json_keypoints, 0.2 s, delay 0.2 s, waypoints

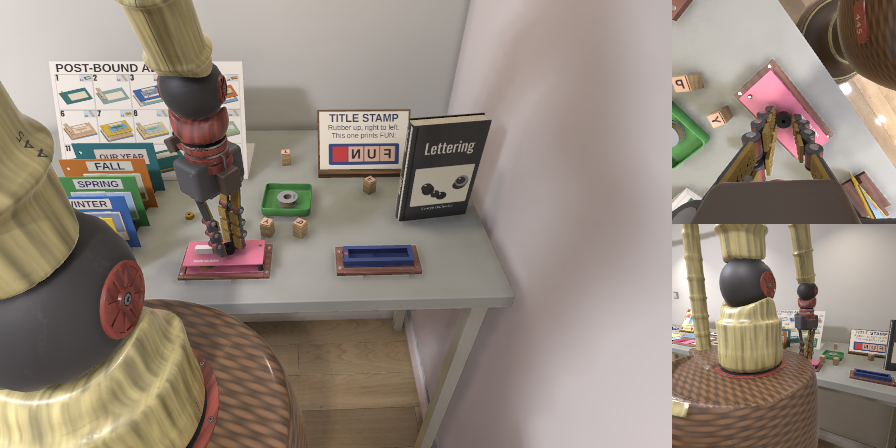R 363 93 55, 0 0 -100, -96 28 0, 21. Base. Camera -81 -252 567, 71 23 -66, 32 -95 2
{"arm": {"points": [362.9, 92.6, 175.1, 383.2, 87.0, 55.1, 343.5, 98.4, 55.0]}, "base": [0.0, 0.0, 0.000]}

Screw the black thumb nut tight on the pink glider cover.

{"arm": {"points": [363.7, 92.4, 175.6, 378.4, 102.5, 55.6, 349.1, 82.6, 55.6]}, "base": [0.3, -0.7, 0.000]}
